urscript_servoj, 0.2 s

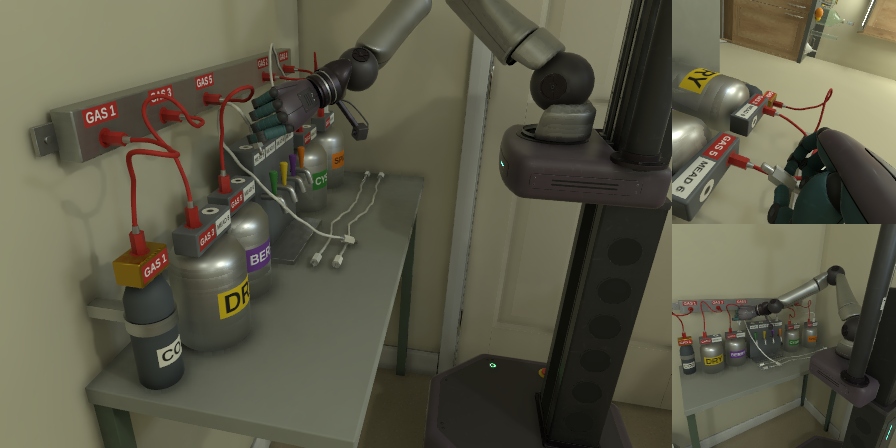R joints 24 55 67 108 3 -19 -127, 594 315 290, 89 18 -42, -18 98 3, 2, tips 19 36 106, 18 61 107, 7 45 62, -10 43 56, -22 42 51. Torso joints 698. Base. Camera 251 1084 508, 22 -88 -41, -97 -24 0
servoj([0.4268, 0.9518, 1.1733, 1.8818, 0.0447, -0.3255, -2.2177])
rq_move(249)
set_thumb([0.019, 0.036, 0.106])
set_index([0.018, 0.061, 0.107])
set_middle([0.007, 0.045, 0.062])
set_ring([-0.010, 0.043, 0.056])
set_little([-0.022, 0.042, 0.051])
set_torso([0.698])
set_base([0.000, 0.000, 0.0000])

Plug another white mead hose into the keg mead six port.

servoj([0.4755, 1.0470, 1.1917, 1.7936, -0.1243, -0.1899, -2.2937])
rq_move(255)
set_thumb([0.019, 0.046, 0.101])
set_index([0.019, 0.053, 0.103])
set_middle([0.007, 0.045, 0.063])
set_little([-0.021, 0.042, 0.051])
set_base([0.000, 0.000, -0.0004])
